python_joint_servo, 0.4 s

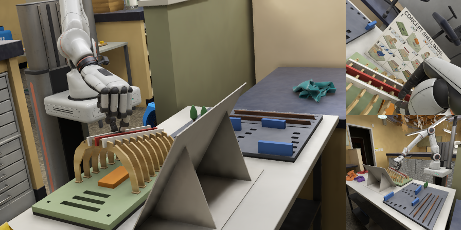R joints 39 10 123 63 27 -115, 551 -283 159, 11 -17 -98, 99 10 9, 0, tips 22 52 176, 23 80 178, 9 64 89, -14 61 79, -31 59 72. Torso joints 484. Base. Camera 1503 -1082 575, -64 70 -31, 76 65 -10
arm.servo_j([0.686, 0.176, 2.140, 1.095, 0.472, -2.009])
arm.gripper.move(0.000)
arm.move_thumb(0.022, 0.052, 0.176)
arm.move_index(0.023, 0.080, 0.178)
arm.move_middle(0.009, 0.064, 0.089)
arm.move_ring(-0.014, 0.061, 0.079)
arm.move_little(-0.031, 0.059, 0.072)
torso.move(0.484)
base.move(0.000, 0.000, 0.000)

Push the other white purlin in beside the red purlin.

arm.servo_j([0.684, 0.151, 2.129, 1.015, 0.487, -1.927])
arm.gripper.move(0.001)
arm.move_thumb(0.022, 0.051, 0.176)
arm.move_index(0.023, 0.082, 0.179)
arm.move_middle(0.009, 0.063, 0.094)
arm.move_ring(-0.015, 0.059, 0.084)
arm.move_little(-0.031, 0.058, 0.076)
